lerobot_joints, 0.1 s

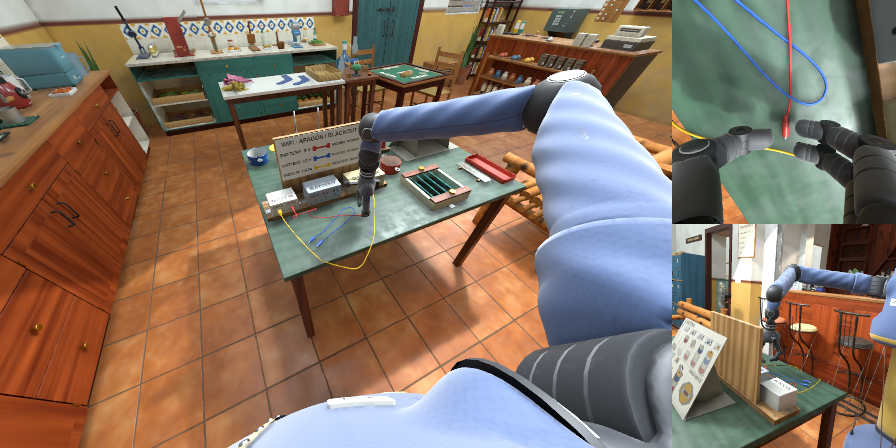R joints 99 43 -115 95 -70 3 155, 809 -314 48, 3 -1 -100, 97 -23 3, 24, tips 0 -24 159, 15 22 160, -15 23 160. Torso joints 649. Base. Camera 135 -26 705, 67 -17 -72, -24 -97 0
{"j1.pos": 98.8, "j2.pos": 42.6, "j3.pos": -114.5, "j4.pos": 95.1, "j5.pos": -70.4, "j6.pos": 3.0, "j7.pos": 155.3, "grip.pos": 15, "thumb_x.pos": 0.0, "thumb_y.pos": -23.6, "thumb_z.pos": 158.6, "index_x.pos": 15.2, "index_y.pos": 22.1, "index_z.pos": 160.0, "middle_x.pos": -15.2, "middle_y.pos": 22.8, "middle_z.pos": 160.0, "t1.pos": 648.6, "forward.pos": 0.0, "left.pos": 0.0, "turn_left.pos": 0.0}

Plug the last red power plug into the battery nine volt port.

{"j1.pos": 98.1, "j2.pos": 42.4, "j3.pos": -114.6, "j4.pos": 94.7, "j5.pos": -69.6, "j6.pos": 2.2, "j7.pos": 154.2, "grip.pos": 15, "thumb_x.pos": 0.0, "thumb_y.pos": -23.5, "thumb_z.pos": 159.0, "index_x.pos": 15.2, "index_y.pos": 22.0, "index_z.pos": 160.1, "middle_x.pos": -15.2, "middle_y.pos": 22.5, "middle_z.pos": 160.2, "t1.pos": 648.5, "forward.pos": 0.0, "left.pos": 0.0, "turn_left.pos": 0.0}
